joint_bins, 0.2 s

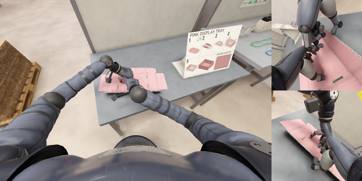R joints 30 14 -61 120 -4 -90 51, 451 31 48, 21 5 -98, 95 23 21, 23, tips 16 22 104, 16 76 107, 6 44 74, -10 40 66, -22 39 59. L joints 51 28 -58 86 77 -66 -52, 545 43 16, 18 -1 -98, 4 100 -1, 57, tips 16 3 124, 16 -95 125, 6 -44 74, -10 -40 66, -21 -39 59. Torso joints 655. Base. Camera 112 -2 554, 55 -1 -84, -2 -100 0

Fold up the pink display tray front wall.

128 128 128 128 128 128 128 78 128 125 129 128 128 128 128 128 128 128 128 128 128 128 128 128 128 128 128 128 128 128 112 128 127 128 128 128 128 128 128 128 128 128 128 128 128 128 128 128 128 128
